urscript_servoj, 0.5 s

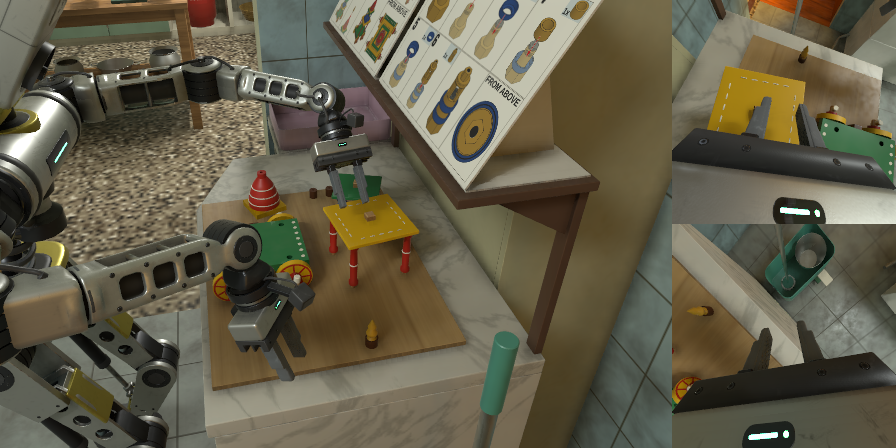R joints 120 65 -124 105 -98 71 65, 486 -363 146, 31 -14 -94, -42 -91 0, 36. L joints 93 15 -93 49 -54 59 -54, 628 -2 184, 17 -67 -72, -97 -22 -2, 36. Torso joints 390. Base. Camera 490 -916 775, 9 81 -58, 99 -12 -1
servoj([2.0923, 1.1300, -2.1612, 1.8341, -1.7092, 1.2474, 1.1412]) # right
rq_move(172) # right
servoj([1.6145, 0.2650, -1.6269, 0.8541, -0.9344, 1.0270, -0.9351]) # left
rq_move(172) # left
set_torso([0.390])
set_base([0.000, 0.000, 0.0000])

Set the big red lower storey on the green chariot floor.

servoj([1.5807, 0.1121, -1.5674, 0.4629, -0.8831, 1.1730, -1.1252]) # left
